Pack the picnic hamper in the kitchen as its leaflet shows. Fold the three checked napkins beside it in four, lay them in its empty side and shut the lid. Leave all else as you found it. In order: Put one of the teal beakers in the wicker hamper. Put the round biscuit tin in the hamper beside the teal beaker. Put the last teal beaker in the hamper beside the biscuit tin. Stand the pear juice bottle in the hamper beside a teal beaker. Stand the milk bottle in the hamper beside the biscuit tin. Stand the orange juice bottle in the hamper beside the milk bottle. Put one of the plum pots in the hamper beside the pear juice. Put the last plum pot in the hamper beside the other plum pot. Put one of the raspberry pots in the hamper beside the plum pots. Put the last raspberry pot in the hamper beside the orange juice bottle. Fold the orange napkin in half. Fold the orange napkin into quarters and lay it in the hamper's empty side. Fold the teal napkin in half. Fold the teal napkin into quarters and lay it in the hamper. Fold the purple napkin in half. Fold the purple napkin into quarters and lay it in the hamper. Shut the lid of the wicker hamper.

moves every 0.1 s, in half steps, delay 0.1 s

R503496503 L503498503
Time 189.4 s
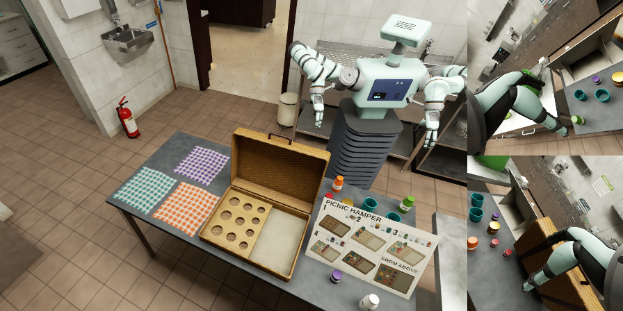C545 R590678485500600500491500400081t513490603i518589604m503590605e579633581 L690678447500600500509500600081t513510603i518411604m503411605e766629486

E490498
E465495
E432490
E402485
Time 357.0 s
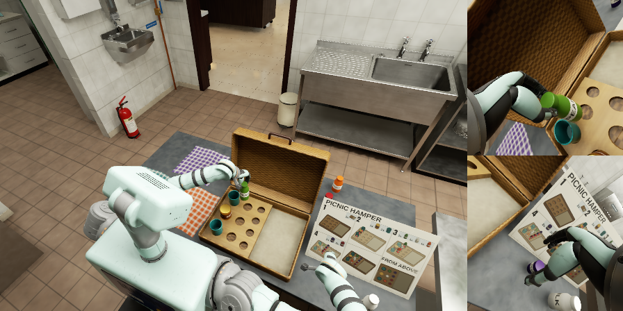C545 R580747343499600501554500584070t512498605i518581605m503581606e565667259 L505735437501600500431501428024t511480604i516442605m503445605e415709411

R575496457499514498500 L510544500
R575496457500514497500 L501552502
R575496457500512497500e495498493 L497554500
R575496457499512498500e496510491 L496548498
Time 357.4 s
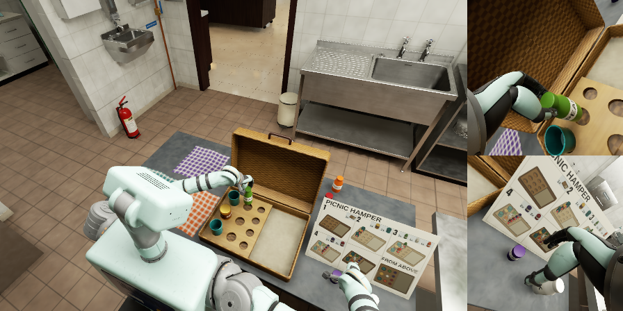C545 R598747334499600501563500578070t512498605i518581605m503581606e564662257 L508746437503600500431502428024t511480604i516442605m503445605e417712409

R576494458499514498500e497516492 L497540500
R575496457499514498500e502506503 L497526500
R570504460499512498500e510498517 L496518498
R551522471499508498500 L497506500
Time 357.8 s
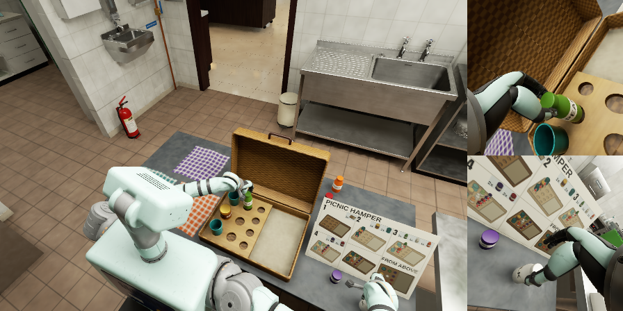C545 R615748325499600500570500571070t512498605i518581605m503581606e563664257 L508755437503600500431502428024t511480604i516442605m503445605e417715407

R532542480500506497500
R514552488
R501552494
R497540500500500500500
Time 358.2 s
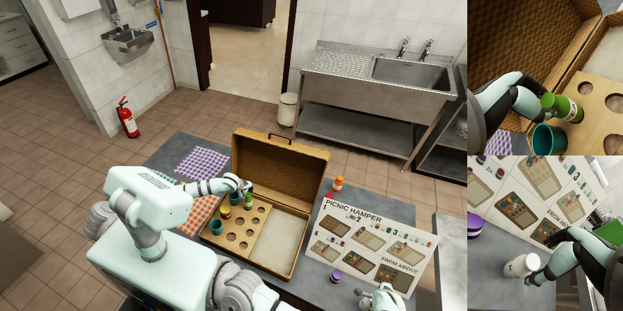C545 R622758321500600500573500569070t512498605i518581605m503581606e565669260 L508755437503600500431502428024t511480604i516442605m503445605e417715406

R496526501
R496510501
R496500501
hold
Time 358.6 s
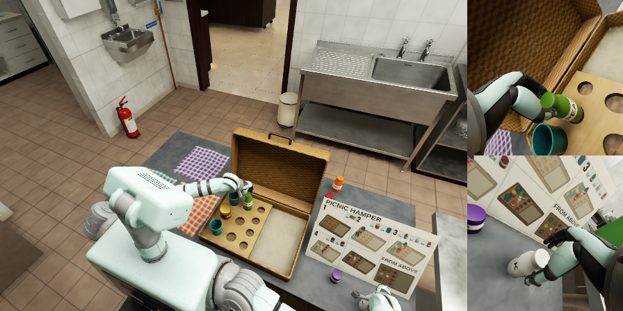C545 R622763321500600500573500569070t512498605i518581605m503581606e565677260 L508755437503600500431502428024t511480604i516442605m503445605e417715406

hold
R496496498
hold
R494496499t500505500i500495500m500495500
R492496499t500511500i500489500m500490500 L496500501
Rt500511500i500489500m500489500 L494504499
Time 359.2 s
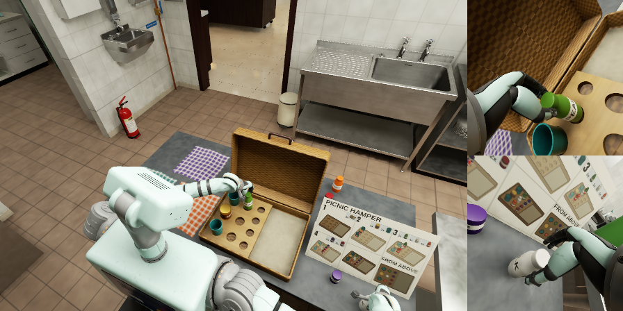C545 R622764321500600500573500569066t513500605i518578605m503579606e565677260 L508755437503600500431502428024t511480604i516442605m503445605e417715406

R494494499t500511500i500489500m500488500 L496506498
Rt500510500i500489500m500488500 L497508500
Rt500510500i500488500m500487500 L497508500
Rt500510500i500488500m500487500 L499508498
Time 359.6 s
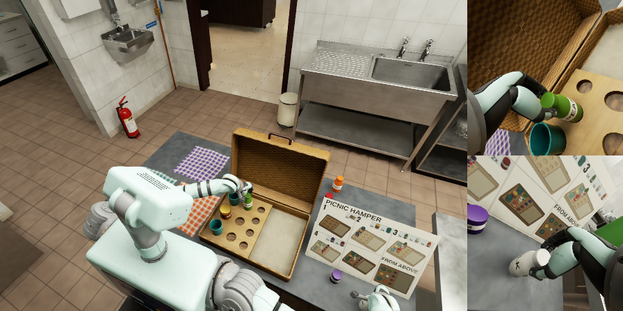C545 R621763321500600500573500569038t513513605i518564606m503564606e565677259 L508758437503600500431502428024t511480604i516442605m503445605e417716406

Rt500510500i500494500m500494500 L499508498
Rt500500499i500499499m500499499 L496506498
Rt501513497i499492498m500496498 L496504498
Rt502525492i499484495m501491496 L497504500
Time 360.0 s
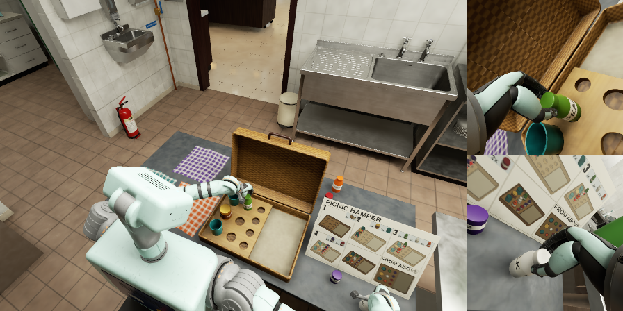C545 R621763321500600500573500569029t512516605i518558605m503558606e565677259 L508760437503600500431502428024t511480604i516442605m503445605e417717405

Rt503533487i499478492m501488495 L497502500
Rt503529490i499481493m501489496
Rt502523493i499484495m500490497
Rt502523493
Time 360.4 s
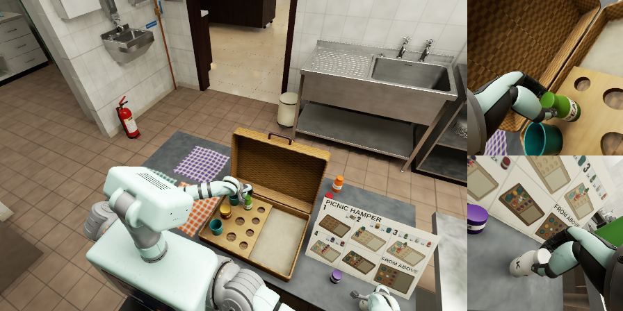C545 R621763321500600500573500569026t513519604i518557605m504557605e565677259 L508761437503600500431502428024t511480604i516442605m503445605e417717405

L499496498
hold
hold
hold
hold
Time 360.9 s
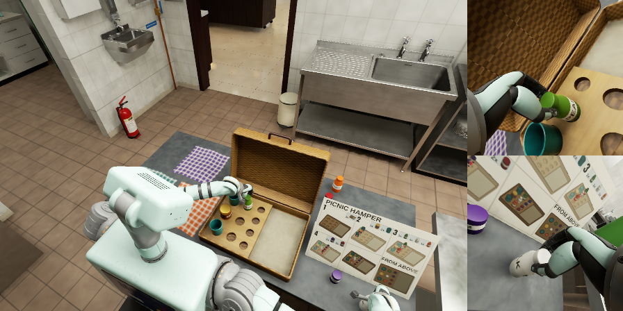C545 R621763321500600500573500569026t513519604i517557605m503557606e565677259 L508761437503600500431502428024t511480604i516442605m503445605e417717405

hold
R494496499
R493494500
hold
hold
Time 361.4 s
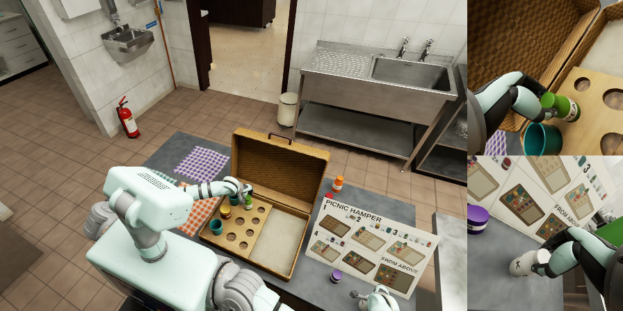C545 R621763321500600500573500569026t513519604i517557605m503557606e565677259 L508761437503600500431502428024t511480604i516442605m503445605e417717405

Lt503472490i501522492m500507497
Lt501488497i501509498m500503499
Rt501524493i500484495 Lt500501500i500499500m500499500
Lt500501500
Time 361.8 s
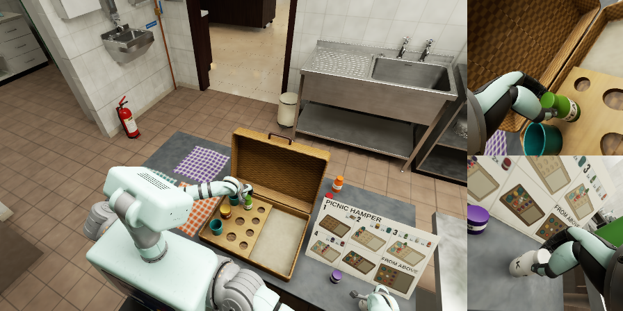C545 R621763321500600500573500569026t513519604i517557605m503557606e565677259 L508761437503600500431502428025t511481604i516442606m502445605e417717405

Lt500501500i499498500m500498500
Lt500501500i499498500m500498500
Lt500504500i499496500m500495500
L497498500t501508500i501491500m501490500
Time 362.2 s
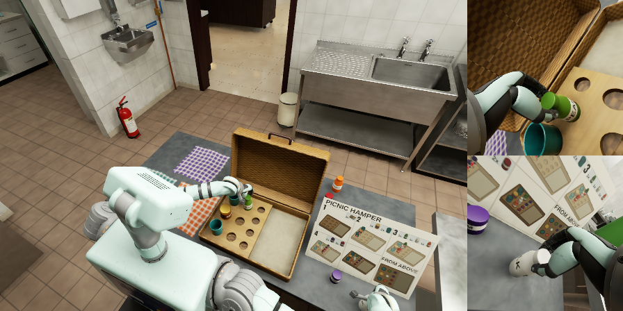C545 R621763321500600500573500569026t512518605i518556605m503557606e565677259 L508761437503600500431502428030t511484604i515439606m503442606e417717405

Lt501508500i502491500m501488500
hold
Lt501502500
Lm500499500
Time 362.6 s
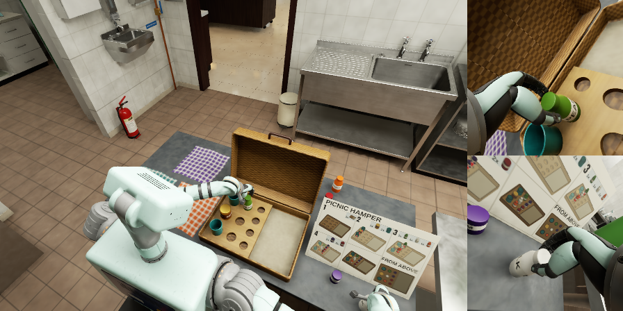C545 R621763321500600500573500569026t512518605i518556605m503557606e565677259 L508762437503600500431502428048t512491605i517430606m503430606e417717405

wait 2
R496478498 L496482498
R496458498 L496464498
R496440498 L496448501
R496428498t502526491m501490496e501434504 L496436501
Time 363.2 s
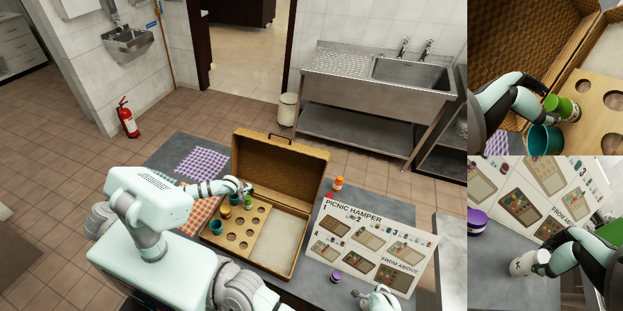C545 R621759321500600501573500569026t512518605i518556605m503557606e565672259 L508758437503600500431502428049t512491605i517430606m503430606e417716406

R494424502t502529490i499482494m501489496e491454491 L490436500
R492426503t503532488i499480492m501487495e481482474 L483442497
R486436508500498500500t503533487i498479492e480506468 L468456496
R476448515500496500500e483514473 L450466496498500501500
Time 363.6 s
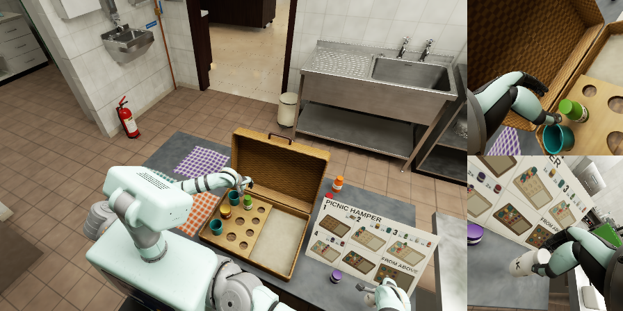C545 R620744321500600500573500569025t512519604i519556605m503557606e563662256 L506745437503600500431503428049t512491605i517430606m503430606e415714408

R458466527500494500500e489524481 L440476496
R446484538500492500500e494536487 L433484496500498503500
R441490544500490500500e499524496 L431486495
R440494543500490500500 L432488494
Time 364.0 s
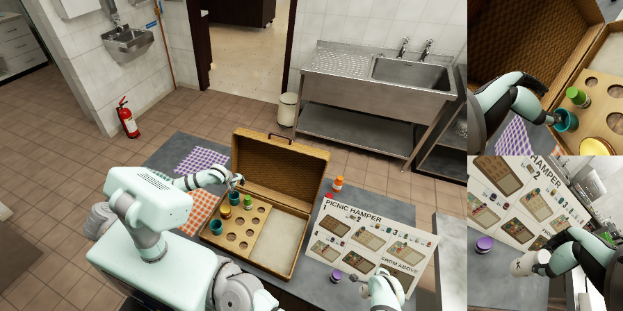C545 R612737327500600500569500572025t511519604i516556605m503557606e560668251 L494740436502600500432502427049t512491605i517430606m503430606e405715410

R438494544500490500500 L432486494498498501500
R438496544500490500500 L430488495
R439496546501490502500 L432486497500498503500
R439494546501490502500 L430486495
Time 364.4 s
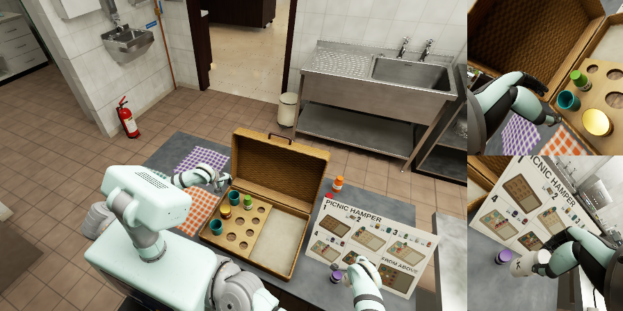C545 R599737337501600500564500577025t511519604i516556605m503557606e561669253 L479737435502600500432502426049t512491605i517430606m503430606e392716410

R438494544500490500500 L430486495
R440494543500490500500e519484533 L432486494498498501500
R438494544501490502500e521482539 L432486494
R438496544501490502500 L430486495
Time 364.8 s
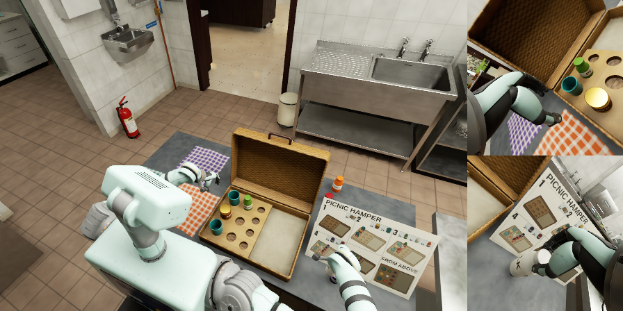C545 R586736348501600500558500582025t511519604i516556605m503557606e565667259 L465734434501600500433501426049t512491605i517430606m503430606e379715409

R441492544500490500500 L432484497500498503500
R440492543500490500500e521504547 L433486496
R440494543501492502500 L442488494
R440494543501490502500 L452490495
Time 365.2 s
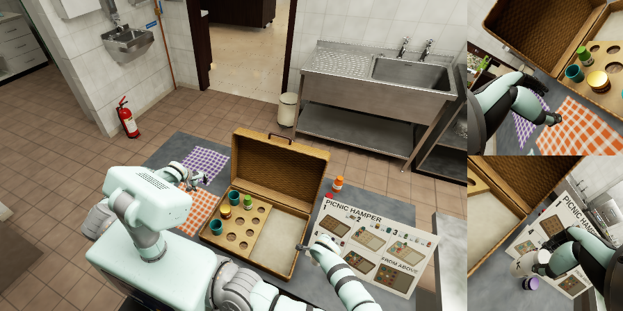C545 R573736358501600499552500586025t511519604i516556605m503557606e570666269 L450731434501600500434501425049t512491605i517430606m503430606e365713406

R440496543501490502500 L463492497
R439494546501490502500 L476494497498498501500
R440494547500490500500 L487496499
R439494546500490500500
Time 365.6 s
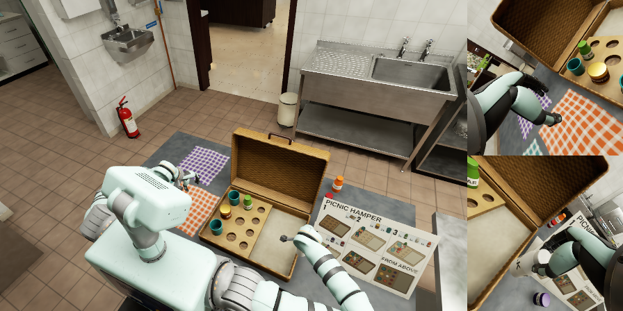C545 R560736368500600500546500589025t511519604i516556605m503557606e573679277 L442730433500600500434500425049t512491605i517430606m503430606e357710404

R438494544500490500500
R438494544500490500500
R438494541501490502500
R440494543501490502500
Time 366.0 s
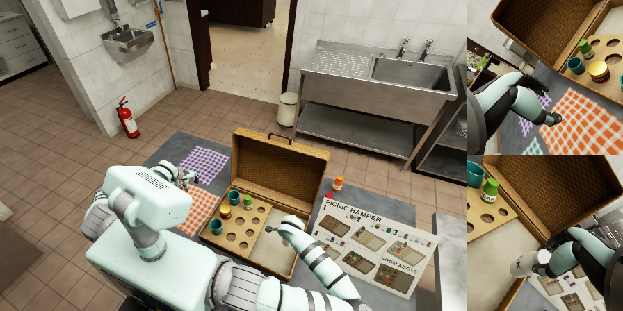C545 R548736377500600499540501592025t511519604i516556605m503557606e573692291 L442730433500600499435499424049t512491605i517430606m503430606e357710404

R440494543500490500500
R440494543500490500500
R441496544501490502500
R440496543501490502500
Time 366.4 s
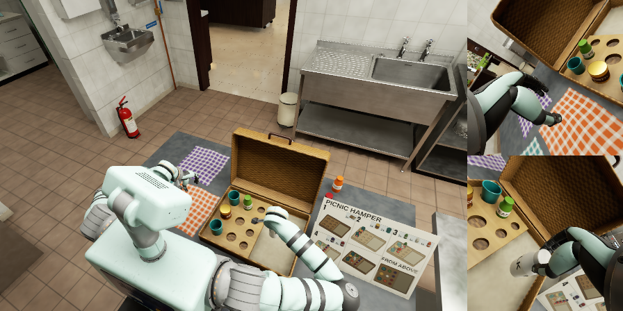C545 R534735388500600499532501595025t511519604i516556605m503557606e570701307 L442730433500600499435499424049t512491605i517430606m503430606e357710404

R440494543502490499500
R441494542502490499500
R441496542501490502500
R440496543501490502500
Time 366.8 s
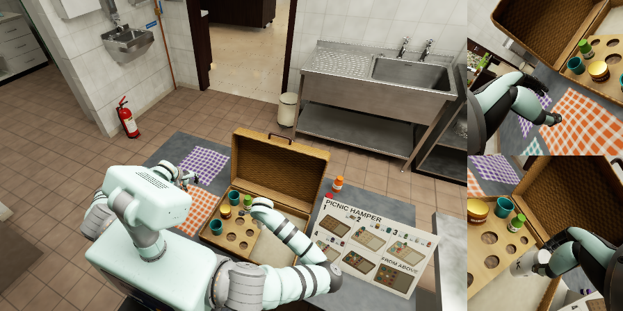C545 R520735398500600499524501597025t511519604i516556605m503557606e565706322 L442730433500600499435499424049t512491605i517430606m503430606e357710404

R440494543500490500500
R441494542500490500500
R443496540501492502500
R446500538501492502500
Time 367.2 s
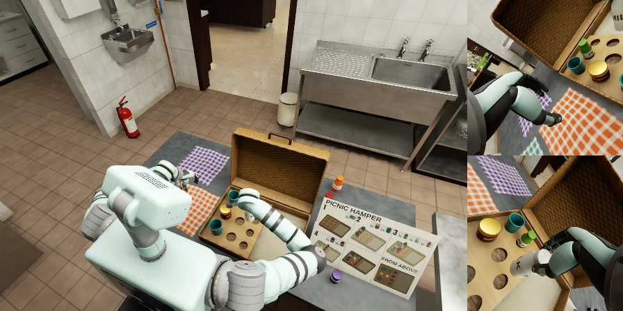C545 R507735408500600499517501599025t511519604i516556605m503557606e557709337 L442730433500600499435499424049t512491605i517430606m503430606e357710404

R458516530502492499500
R472532520
R487550506501498502500
R497562500
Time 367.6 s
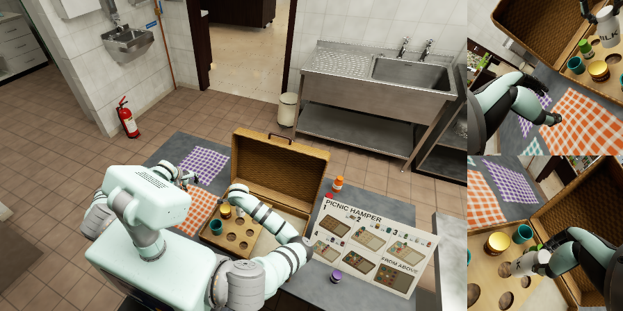C545 R498739416501600499512501599025t511519604i516556605m503557606e549711344 L441730433500600499435499424049t512491605i517430606m503430606e357710404

R502558496
R502550496
R500536497
R500520497
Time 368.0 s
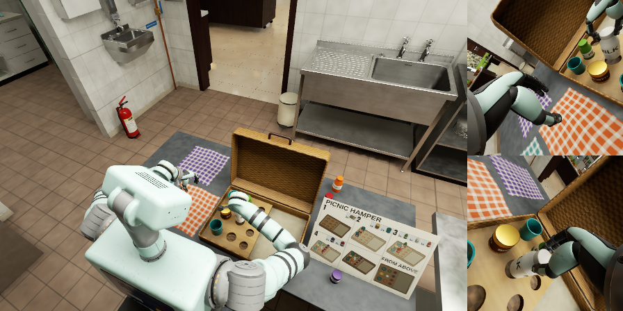C545 R497752416500600499511501599025t512519604i516556605m503557606e547717341 L442730433500600499435499424049t512491605i517430606m503430606e357710404

R499508496
hold
hold
hold
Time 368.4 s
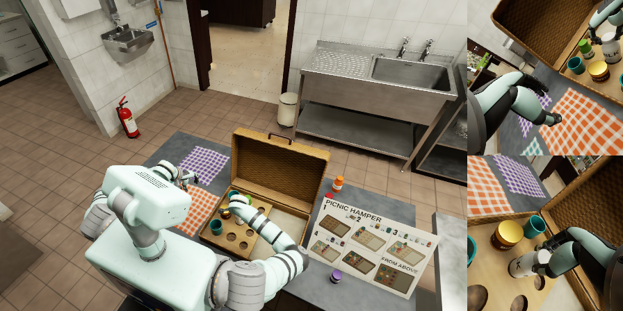C545 R497756416500600499511501599025t512519604i516556605m503557606e547718339 L441730433500600499435499424049t512491605i517430606m503430606e357710404

hold
R502496499
R503496498 L502498496
R503496498
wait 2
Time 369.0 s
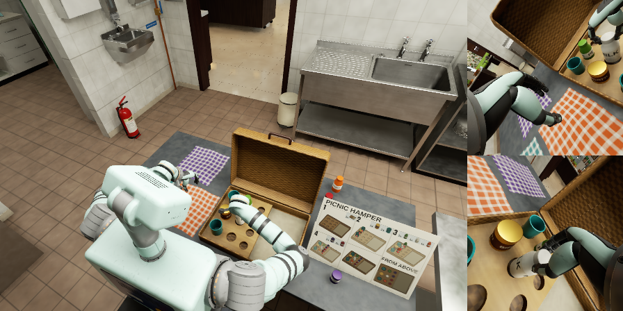C545 R498756416500600499511501599025t512519604i516556605m503557606e547718339 L442730433500600499435499424049t512491605i517430606m503430606e357710404

R496498498
R493498497
R496498498
R499500498
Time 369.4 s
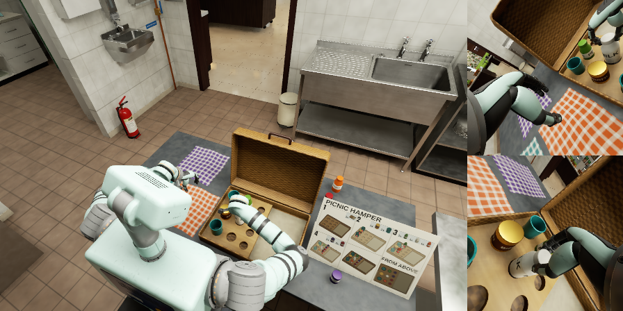C545 R497756416500600499511501599025t512519604i516556605m503557606e546718339 L442730433500600499435499424049t512491605i517430606m503430606e357710404

R500502497
R500504497
R500506497
R500506497
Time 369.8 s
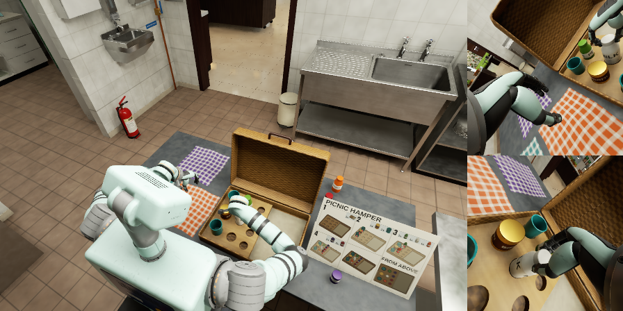C545 R497758416500600499511501599025t512519604i516556605m503557606e546719339 L442730433500600499435499424049t512491605i517430606m503430606e357710404

R500506497
R499506498
R499508498
R500508497
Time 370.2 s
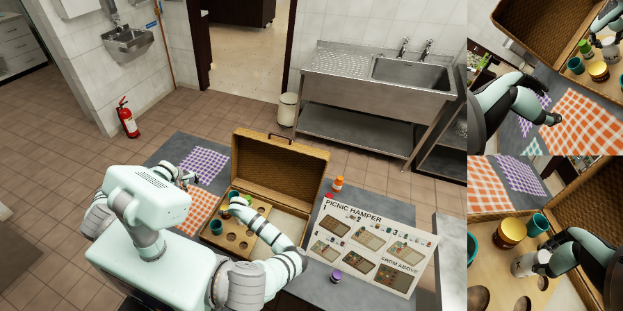C545 R497760416500600499511501599025t512519604i516556605m503557606e546719339 L442730433500600499435499424049t512491605i517430606m503430606e357710404

R500504497
R500502497
hold
hold
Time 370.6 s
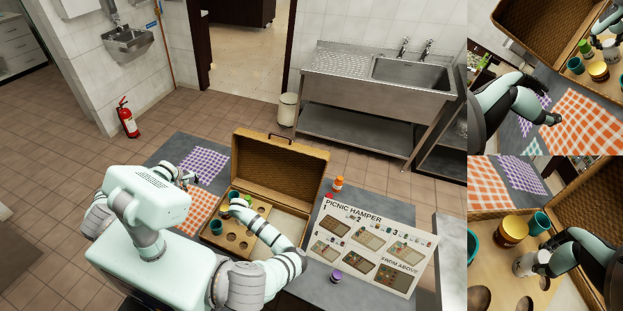C545 R497762416500600499512501599025t512519604i516556605m503557606e545720338 L442730433500600499435499424049t512491605i517430606m503430606e357710404

hold
Rt501518496i501489497m500493498
Rt501500500i500499500m500499500
Rt500499500i500501500m500501500
Rt500499500i499502500m500502500
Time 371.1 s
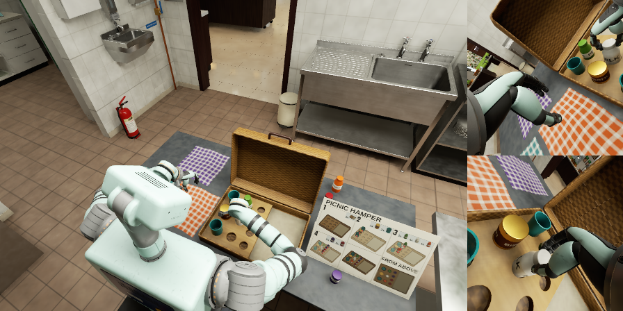C545 R497761416500600499511501599027t511517605i517557605m502557606e545720338 L442730433500600499435499424049t512491605i517430606m503430606e357710404

Rt500499500i499502500m500503500
Rt500498500i499503500m500503500
Rt500494499i500508499m501507499
Rt501492499i501511499m501510499
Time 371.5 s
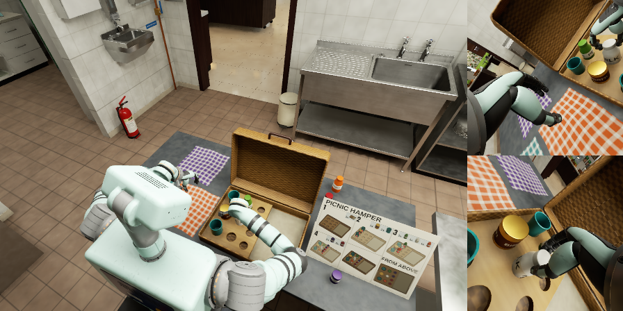C545 R497761416500600499511501599033t512515605i516560606m502561606e545720338 L442730433500600499435500424049t512491605i517430606m503430606e357710404

Rt501494500i502509500
Rt501497500
hold
Rt500501500
hold
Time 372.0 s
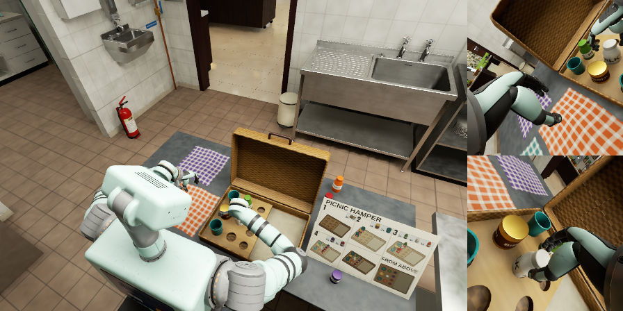C545 R497761416500600499511501599049t513508604i518570605m503570605e545720338 L442730433500600499435499424049t512491605i517430606m503430606e357710404

hold
R500482497
R500462497
R500446497
R502434499
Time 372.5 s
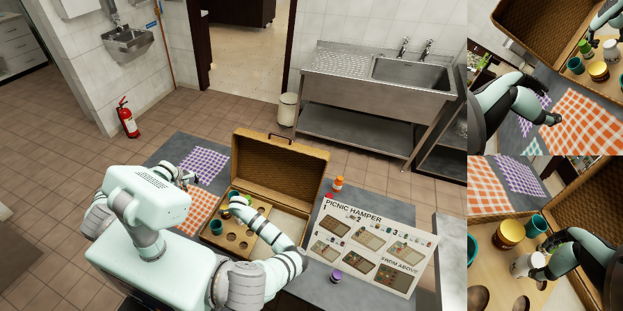C545 R497758416500600499511501599049t513509604i518570605m503570605e546719339 L442730433500600499435499424049t512491605i517430606m503430606e357710404

R508432494
R515440487
R531452478
R544464469 L500496497
